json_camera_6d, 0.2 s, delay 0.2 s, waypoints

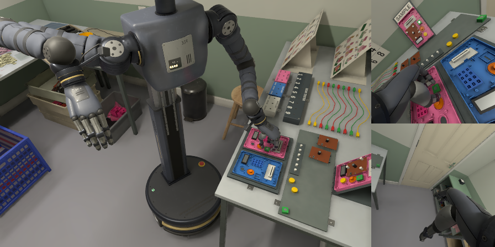R -231 15 705, 7 73 68, 51 56 -65, 96, tips 15 -12 123, 21 106 124, 4 106 125, -13 107 122, -28 104 102. L 375 110 1171, 6 73 68, -89 -27 37, 15, tips 15 -25 124, 16 -67 126, 7 -43 67, -10 -41 60, -22 -40 55. Base. Camera 1740, -7 -73 -68
{"right": {"position": [-0.231, 0.015, 0.705], "rotation": [0.857, -0.396, 0.330, 0.510, 0.560, -0.652], "gripper": 0.096, "thumb": [0.015, -0.012, 0.123], "index": [0.021, 0.106, 0.124], "middle": [0.004, 0.106, 0.125], "ring": [-0.013, 0.107, 0.122], "little": [-0.028, 0.104, 0.102]}, "left": {"position": [0.375, 0.110, 1.171], "rotation": [-0.456, 0.629, -0.629, -0.888, -0.271, 0.372], "gripper": 0.015, "thumb": [0.015, -0.025, 0.124], "index": [0.016, -0.067, 0.126], "middle": [0.007, -0.043, 0.067], "ring": [-0.010, -0.041, 0.060], "little": [-0.022, -0.040, 0.055]}, "base": [0.000, 0.000, 0.000]}

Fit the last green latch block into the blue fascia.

{"right": {"position": [-0.231, 0.015, 0.705], "rotation": [0.857, -0.396, 0.331, 0.511, 0.560, -0.652], "gripper": 0.096, "thumb": [0.015, -0.012, 0.123], "index": [0.021, 0.106, 0.124], "middle": [0.004, 0.106, 0.125], "ring": [-0.013, 0.107, 0.122], "little": [-0.028, 0.104, 0.102]}, "left": {"position": [0.374, 0.103, 1.152], "rotation": [-0.456, 0.630, -0.629, -0.888, -0.271, 0.372], "gripper": 0.015, "thumb": [0.015, -0.026, 0.124], "index": [0.016, -0.066, 0.126], "middle": [0.006, -0.043, 0.073], "ring": [-0.010, -0.041, 0.064], "little": [-0.022, -0.040, 0.058]}, "base": [0.000, 0.000, 0.000]}
